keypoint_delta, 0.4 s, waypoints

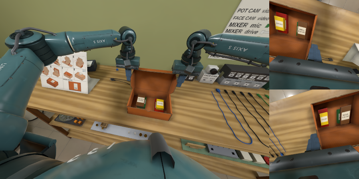R 231 306 355, 0 100 0, -98 0 20, 0. L -33 306 408, -1 100 0, -98 -1 19, 0. Base. Head 12 44. Camera 507, 0 70 72, 100 0 0

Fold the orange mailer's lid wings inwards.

R545508531501498474492498476 L471508545495498475495498475
